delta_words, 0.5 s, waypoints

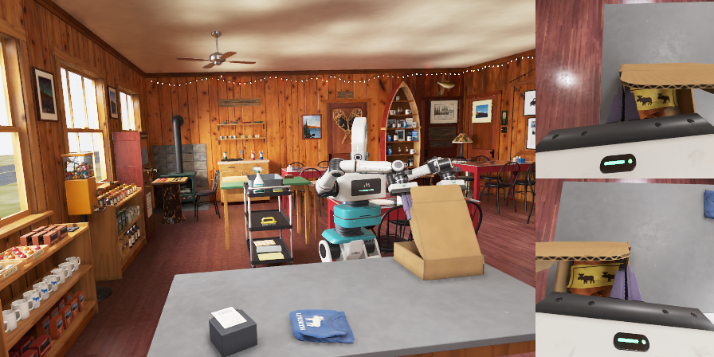R 657 423 1613, 6 86 -51, -100 6 -1, 2. L 905 422 1642, 7 86 -50, -97 -6 -24, 3. Base. Camera 672, 0 13 99, 100 4 0

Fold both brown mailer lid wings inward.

R right 0 tipaway 0 open 1 L right 0 tipaway 0 open 1 B500500500
